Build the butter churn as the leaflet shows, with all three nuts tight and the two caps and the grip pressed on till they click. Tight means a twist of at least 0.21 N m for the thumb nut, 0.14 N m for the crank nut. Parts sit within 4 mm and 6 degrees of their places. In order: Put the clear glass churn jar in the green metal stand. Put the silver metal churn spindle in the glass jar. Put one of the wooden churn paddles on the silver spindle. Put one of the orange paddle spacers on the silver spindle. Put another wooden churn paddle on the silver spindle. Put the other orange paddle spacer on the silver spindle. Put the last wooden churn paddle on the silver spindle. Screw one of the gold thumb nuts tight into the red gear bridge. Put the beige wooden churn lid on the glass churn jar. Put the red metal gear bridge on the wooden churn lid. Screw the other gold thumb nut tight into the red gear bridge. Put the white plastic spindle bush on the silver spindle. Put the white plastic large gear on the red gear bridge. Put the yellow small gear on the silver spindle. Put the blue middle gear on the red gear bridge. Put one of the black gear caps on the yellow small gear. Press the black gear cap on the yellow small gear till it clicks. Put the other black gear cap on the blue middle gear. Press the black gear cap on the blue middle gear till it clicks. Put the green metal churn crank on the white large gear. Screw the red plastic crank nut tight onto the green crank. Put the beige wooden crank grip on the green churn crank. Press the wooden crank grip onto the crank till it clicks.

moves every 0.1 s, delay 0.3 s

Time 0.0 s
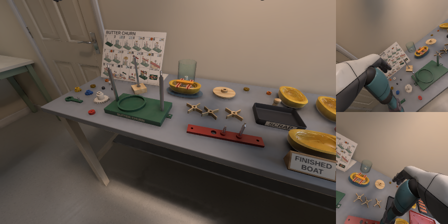C537 R551489344500600500546500589119t521486652i530630654m506630655e619481252 L409489367500600500454500411119t521514652i530370654m506370654e341516288

hold
B505499502
B516496509
B532492517
B545488524
B554486528
B555486529
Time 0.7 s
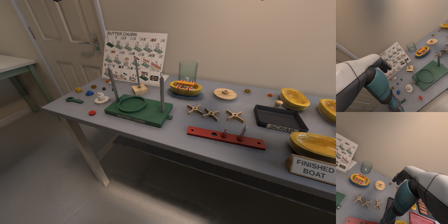C537 R551488344500600501546500589119t521486652i530630654m506630655e619481251 L409489367500600500454501411119t521514652i530370654m506370654e341516289

B550488526
B539491521
B524494514
hold
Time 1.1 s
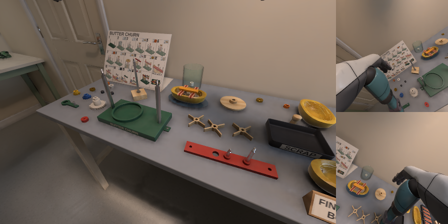C537 R551489345499600500546501589119t521486652i530630654m506630655e617481248 L409489367500600500454500411119t521514652i530370654m506370654e339515286

hold
hold
hold
hold
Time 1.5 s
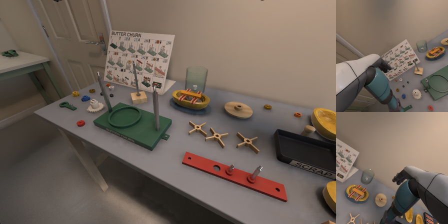C537 R551489345499600499546501589119t521486652i530630654m506630655e618481252 L409489367500600499454499411119t521514652i530370654m506370654e340515287

hold
hold
hold
hold
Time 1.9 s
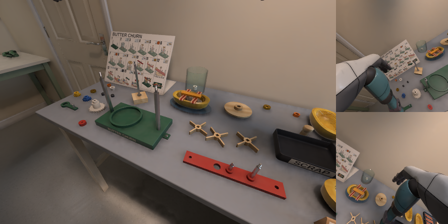C537 R551489344500600500546500589119t521486652i530630654m506630655e618481252 L409489367500600500454500411119t521514652i530370654m506370654e341516287

hold
R499507509500496500500
R497515519500491500500
R496525530500486500500
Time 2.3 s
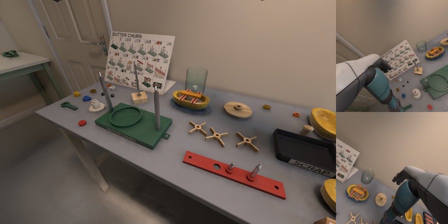C537 R551489344500600500546500589119t521486652i530630654m506630655e619481252 L409489367500600500454500411119t521514652i530370654m506370654e341516288

R494531537500482500500
R494536543500479500500e499530520
R493538546500477500500e496532522
R492539548501475501500e494534523
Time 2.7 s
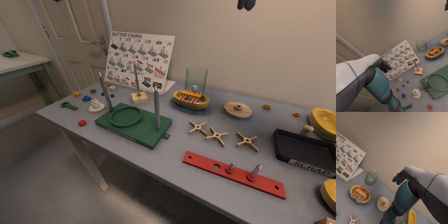C537 R550496354500600500532500595119t521486652i530630654m506630655e619486256 L409489367500600500454500411119t521514652i530370654m506370654e341516288

R492540548501475501500e491535524
R493540548501475501500e488535524
R493540548501475500500
R492540548501475500500
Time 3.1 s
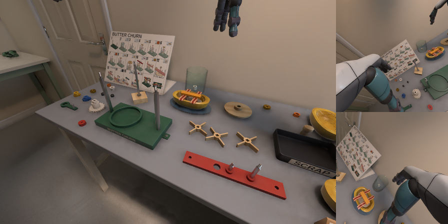C537 R546512373500600499498501600119t521486652i530630654m506630655e617499265 L409489367500600500454500411119t521514652i530370654m506370654e341515288

R492540548501475500500
R492540548501475501500
R492539547501476501500
R493535542501479500500
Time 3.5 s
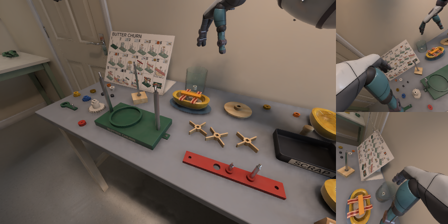C537 R543529393500600499462501592119t521486652i530630654m506630655e608513277 L409489367500600500454500411119t521514652i530370654m506370654e341515288

R494530536501482499500e448502523
R495521526501487499500e455492517
R497513517501492499500e465490511
R499506508
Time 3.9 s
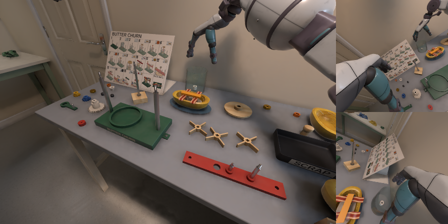C537 R540544412499600499433500575119t521486652i530630654m506630655e589523290 L409489367500600500454500411119t521514652i530370654m506370654e341515287

R500501503501499500500
R501500501
hold
R500501500
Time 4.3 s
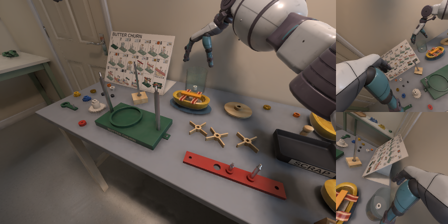C537 R539550418500600500426500567119t521486652i530630654m506630655e574520296 L409489367500600500454500411119t521514652i530370654m506370654e341516288

R500508499e508501497
R501516498e513503496
R502522498e515505495
R501523498e513506497
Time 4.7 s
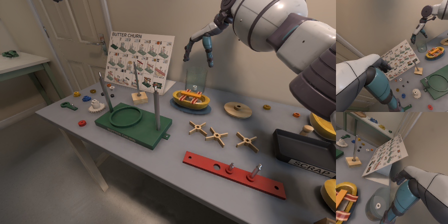C537 R539550418500600500426500567119t521486652i530630654m506630655e574520296 L409489367500600500454500411119t521514652i530370654m506370654e341516288

R500520499e508507499
R499514500
R500507500
hold
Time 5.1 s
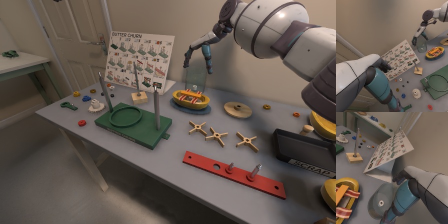C537 R540559418500600500426500567119t521486652i530630654m506630655e579522294 L409489367500600500454500411119t521514652i530370654m506370654e341516288

hold
hold
hold
Rt500503501i500497501m500497500
Rt500505501i500495501m500495500
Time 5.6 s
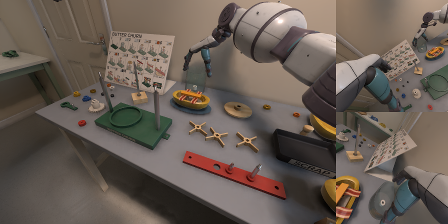C537 R540562418500600500426500567119t521486652i530630654m506630655e580524294 L409489367500600500454500411119t521514652i530370654m506370654e341516288

Rm500495500
Rt500504501i500495500m500495500
Rt500506500i500495500m500495500
Ri500496500m500495500
Rt500499500i500501500m500495500
Rm500495500
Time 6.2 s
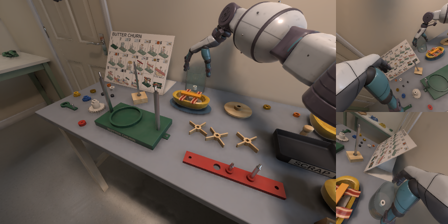C537 R540562418500600500426500567112t522492653i530623655m506624654e580524294 L409489367500600500454500411119t521514652i530370654m506370654e341516288

Rt500515502i500491501m500497500
Rt501530502i500482502m500492500
Rt501540500i499476502m500487500
Rt501537500i499476502
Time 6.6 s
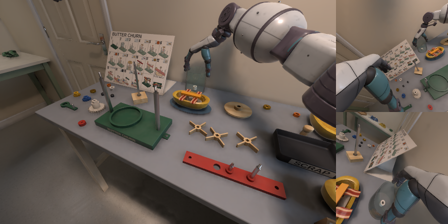C537 R540562418500600500426500567109t522492653i530622655m506620654e580524294 L409489367500600500454500411119t521514652i530370654m506370654e341516288

Rm500486500
hold
Rt500535500
hold
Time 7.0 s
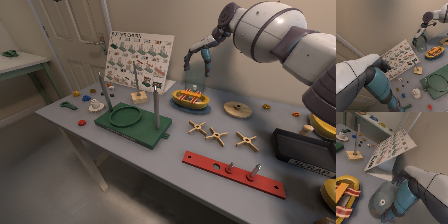C537 R540562418500600500426500567102t522497654i530620655m505620654e580524294 L409489367500600500454500411119t521514652i530370654m506370654e341516288

hold
R500489500
R498476499
R493461494500502500500
R485453487500504500500e506473494
R473457477500506500500e519472487
R462469467500508500500e528476484
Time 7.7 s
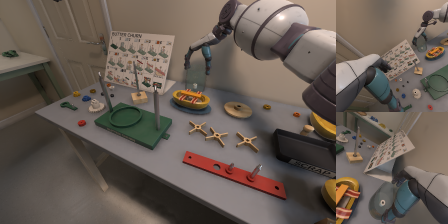C537 R539558417500600500426500567102t521497654i530619655m505620654e579522294 L409489367500600500454500411119t521514652i530370654m506370654e341515287

R456485462500509500500e529480482
R453492460500510500500e523479483
R452497459500511501500e516479486
R451496459500511501500e507478490
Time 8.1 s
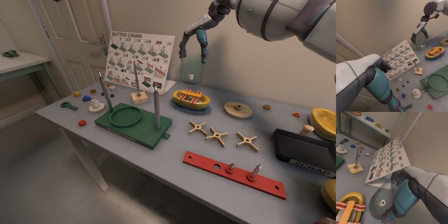C537 R529542409500600500432500573102t521497654i530619655m505620654e586511290 L409489367500600500454500411119t521514652i530370654m506370654e341516288

R452496460500510501500e501476491
R451494460500510501500e495472492
R453497459499511500500e489472494
R452496460500511500500e484470495
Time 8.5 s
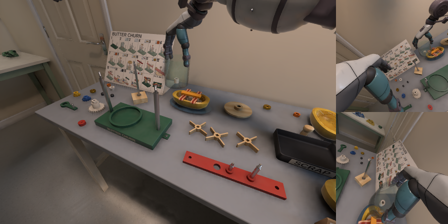C537 R509540392500600500444500583102t521497654i530619655m505620654e593502283 L409489367500600500454500411119t521514652i530370654m506370654e341516288

R452497460500510500500e480471496
R452496460500510500500e479486503
R452496459499510500500e476491506
R453499461499510501500e473495509
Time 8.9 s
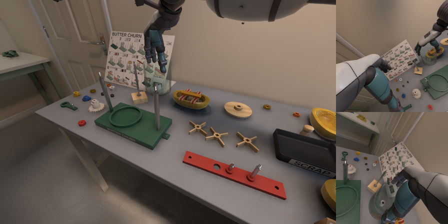C537 R488539375500600500458500591102t521497654i530619655m505620654e589490280 L409489367500600500454500411119t521514652i530370654m506370654e341515288

R461507468500509500500e478504511
R471519476500506500500e482510512
R485522488500503500500e490507507
R496518496e497506504
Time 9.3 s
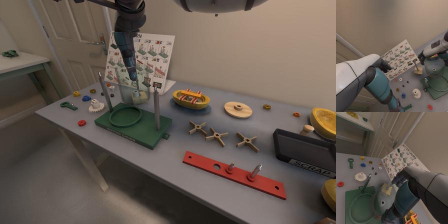C537 R468538358500600500472500596102t521497654i530619655m505620654e579484282 L409489367500600500454500411119t521514652i530370654m506370654e341515287

R501510500e501505502
Re500502501
hold
hold
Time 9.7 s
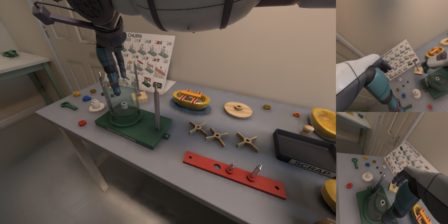C537 R460547352500600500478500598102t521497654i530619655m505620655e574488286 L409489367500600500454500411119t521514652i530370654m506370654e341516287

hold
hold
R499504498501500500500
R498510496502500499500
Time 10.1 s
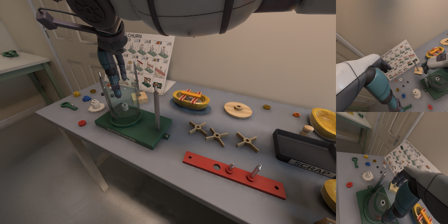C537 R460548352500600500478500597102t521497654i530619655m505620655e575489286 L409489367500600500454500411119t521514652i530370654m506370654e341516288

R498513495502500499500
R498511497
R499510499e500502501
R500509499e501501500
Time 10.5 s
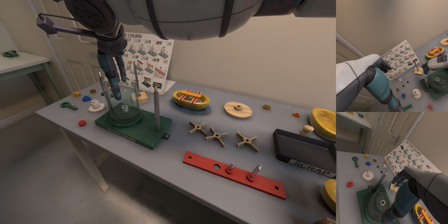C537 R459550351501600501478499597102t521497654i530619655m505620655e574489287 L409489367500600500454500411119t521514652i530370654m506370654e341516288

R500505499t502536500m501486500
hold
hold
hold
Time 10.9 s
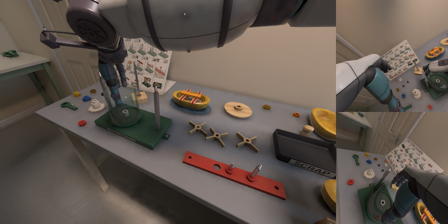C537 R459555350501600502478498598102t521497654i530619655m505620655e574491287 L409489367500600500454500411119t521514652i530370654m506370654e341516287

hold
R500500500501500500500 Li499500500m500508500
Li496500500m500532494
Li493500499m501561471
Li493500499m502562446
Lm502537453
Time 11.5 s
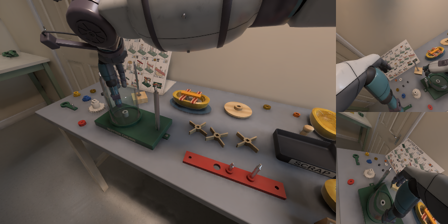C537 R459555350501600502478498598102t521498654i530620655m506620655e574491287 L409489367500600500454500411119t521514652i530370654m506372654e341515288

Rt503535500
Lm501503491
Lm501501493
hold
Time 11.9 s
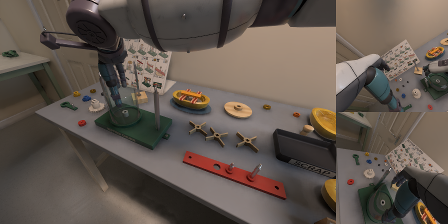C537 R459555350501600502478498597102t521498654i530620655m506620655e574491287 L409489367500600500454500411087t521514652i522371653m508443605e341515288

hold
R500499500500500500500
hold
hold
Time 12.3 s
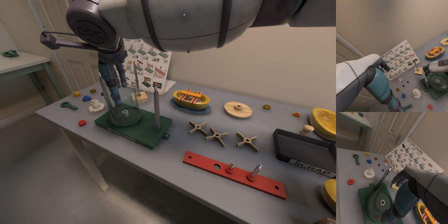C537 R459555350501600502478498597102t522497654i530620655m506620655e574491287 L409489367500600500454500411086t521514652i521371653m509445593e341515288

hold
R500498500500500500500
hold
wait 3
R500500499t500518501i499488501m500493500 L504502501500501500500t500497501i500510502
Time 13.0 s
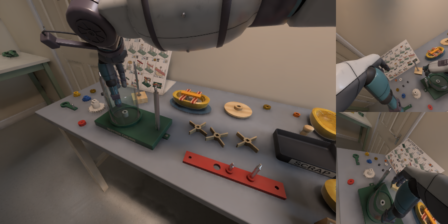C537 R459555350501600502478499597102t522497654i530620655m506620655e574491287 L409489367500600500454500411086t521514652i521371653m509446593e341515287

Rt499500500i500499500m500499500 L508505503500503500500t500493501i500514502
Rt500499500i500501500m500501500 L511509505500505500500t500491501i500515501
L514511507500506500500t500490500i500511500
Ri500501500m500501500 L518514509500507500500t500490500i500510500
Rt500500501m500501500 L521515510500508500500t500490500i500510500
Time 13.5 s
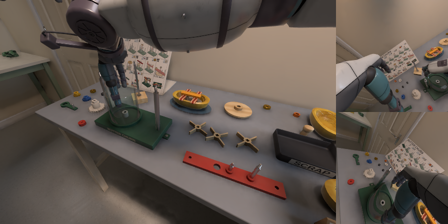C537 R459555350501600502478498598105t522495653i530620655m506620655e574491287 L411490368500600500452500412074t522509653i522383655m509446593e341515288

Rt501497500i500500501m500505500 L523517511500509500500t500489500i500511500
R500498500t500492498i500507499m500510500 L525519513500510499500t500489500i500511500
R500489500501500500500i500507498m500508500 L526520513500510499500t500489500i500511500
R502479499m500503500 L526520513501510499500t500489500i501510500
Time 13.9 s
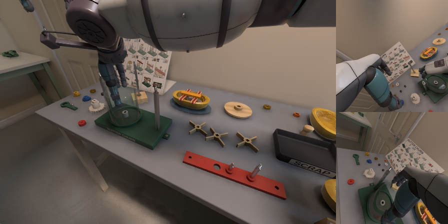C537 R459555350501600502478499598108t522494654i530623655m506623655e574491287 L419496372499600499442499418055t522496653i522396654m509446593e342514289

R512472497i500502500 L526519513501510499500t500489500i501510500
R523470495t500499500e521487486 L526519512500511500500t500490500i501510500
R525476494e522489486 L527520513500511500500t500490500i500504500
R520485495e518493489 L527520513501510499500t500490500i501504500
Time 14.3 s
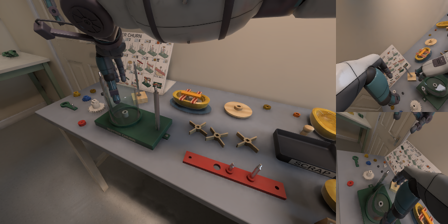C537 R460549350501600503478498597119t522487652i530630653m505631655e574489286 L430505378500600500431500428034t522482653i522410655m509446593e344510290

R510494498 L525520513501510499500t500501500i500501500
L524520513500510499500t500495499i501510498m500500499
L525520513500511499500t500499500i500501500m499500500
L526519513500511499500t500496500m500500501
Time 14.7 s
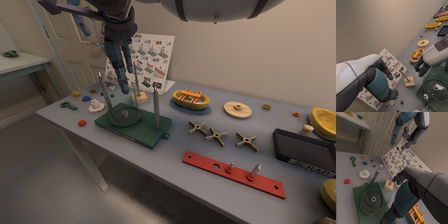C537 R469540348501600503478497597119t522486652i530630653m505630655e582485282 L441513383499600500421500439018t522470653i523417655m509446593e347505294

L526519513501510500500t500496500m500500501
L525518512501509500500t500490498i501509498m500500498
L522517511500508499500t500499500i500499500m499500500
L519515510500508499500t500499500i500501500m500500501
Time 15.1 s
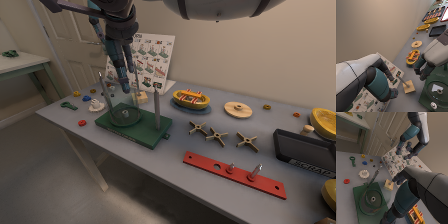C537 R469540348501600503478498597119t522486652i530630653m505630655e583484281 L453522388500600499412499453015t522468653i523420654m509446593e353498298

L515512508500506499500t500503501i499495501m500500501
L512509506500505500500i499497501
L509506504501504500500
L507505503
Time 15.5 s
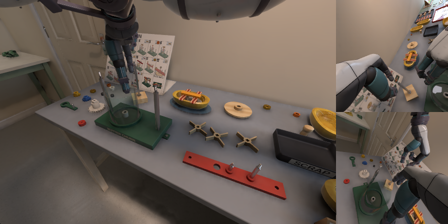C537 R469541348501600503478498597119t522486652i530630653m505630655e583484281 L462529393500600500407500464010t522464653i524421654m508446593e360494304

L503503502500501499500
hold
hold
hold
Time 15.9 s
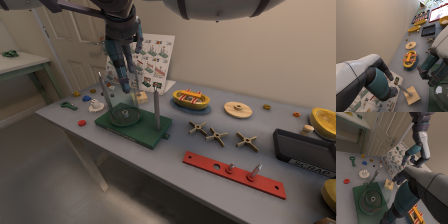C537 R469540348501600503478498597119t522486652i530630653m505630655e583484281 L465532395500600500405500468013t522465653i523419655m508445593e363493307

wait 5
Ri501500500m501500499
Ri503500500m502500499
Ri503500500m503500500
hold
